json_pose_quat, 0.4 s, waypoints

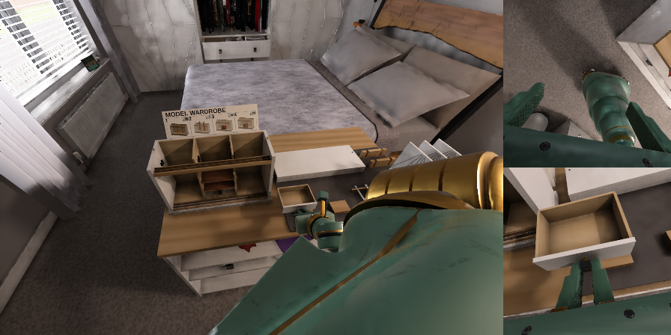R 233 -421 889, 60 -41 -68, -56 -83 0, 13. L 390 269 1133, 0 0 -100, 0 -100 0, 110. Base. Head -43 46. Camera 93 -55 1482, 51 -47 -72, -68 -73 0
{"right": {"position": [0.233, -0.421, 0.889], "rotation": [0.118, 0.878, -0.267, 0.380], "gripper": 0.013}, "left": {"position": [0.390, 0.269, 1.133], "rotation": [0.001, 1.000, 0.000, 0.001], "gripper": 0.110}, "base": [0.000, 0.000, 0.000], "head": [-0.749, 0.806]}

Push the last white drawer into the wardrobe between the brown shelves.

{"right": {"position": [0.317, -0.297, 0.890], "rotation": [0.115, 0.878, -0.266, 0.380], "gripper": 0.000}, "head": [-0.747, 0.807]}
